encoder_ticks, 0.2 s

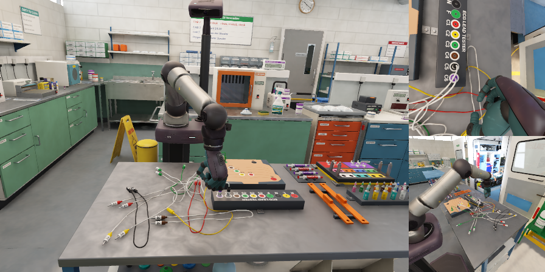R joints 1 57 29 55 -27 68 -30, 653 118 107, -28 -48 -83, 51 66 -55, 11, tips 18 28 106, 18 66 108, 7 44 74, -10 40 66, -21 39 59. Torso joints 700. Base. Camera 1384 43 506, -95 9 -30, 7 100 5
2056,2698,2383,2672,1739,2826,1704,11,18,28,106,18,66,108,7,44,74,-10,40,66,-21,39,59,700,0,0,2048

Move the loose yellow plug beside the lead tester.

2164,2751,2471,2626,1807,2861,1477,11,18,28,106,18,65,108,7,44,74,-10,40,66,-21,39,59,700,0,0,2048
